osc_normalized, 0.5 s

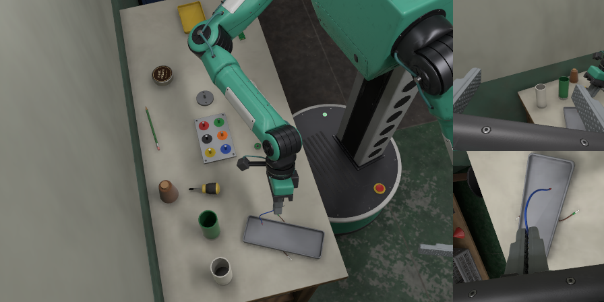R 476 272 134, 24 39 -89, -30 -84 -44, 2. L 360 593 398, 82 -57 -7, -57 -78 -27, 110. Camera 711 585 1225, -16 -43 -89, -89 46 -6

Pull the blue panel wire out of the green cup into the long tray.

[-0.183, 0.302, -0.282, 0.000, 0.000, 0.000, 1.00, 0.000, 0.000, 0.000, 0.000, 0.000, 0.000, -1.00]
